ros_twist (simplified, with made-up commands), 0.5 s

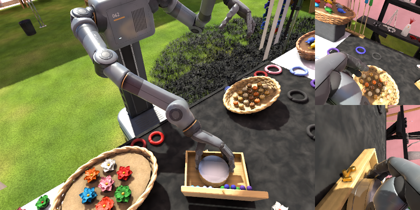R 840 -110 29, 52 -35 -78, 58 82 1, 82, tips 17 -3 124, 28 94 126, 6 98 125, -17 100 121. L 528 301 276, 32 -69 -66, -81 -55 19, 96, tips 17 13 122, 29 -106 124, 6 -107 125, -18 -107 121. Camera 1076 -382 662, -66 31 -68, 53 84 -14

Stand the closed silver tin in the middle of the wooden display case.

right_twist: {linear: {x: 0.001, y: 0.000, z: -0.002}, angular: {x: 0.00, y: 0.00, z: 0.00}}
right_gripper: {position: 0.086}
right_thumb: {thumb_x: 0.001, thumb_y: -0.022, thumb_z: -0.003}
right_index: {index_x: 0.000, index_y: 0.007, index_z: 0.000}
right_middle: {middle_x: 0.000, middle_y: 0.012, middle_z: 0.000}
right_ring: {ring_x: 0.000, ring_y: 0.010, ring_z: -0.001}
left_twist: {linear: {x: 0.000, y: 0.000, z: 0.000}, angular: {x: 0.00, y: 0.00, z: 0.00}}
left_gripper: {position: 0.096}
left_thumb: {thumb_x: 0.000, thumb_y: 0.000, thumb_z: 0.000}
left_index: {index_x: 0.000, index_y: 0.000, index_z: 0.000}
left_middle: {middle_x: 0.000, middle_y: 0.000, middle_z: 0.000}
left_ring: {ring_x: 0.000, ring_y: 0.000, ring_z: 0.000}
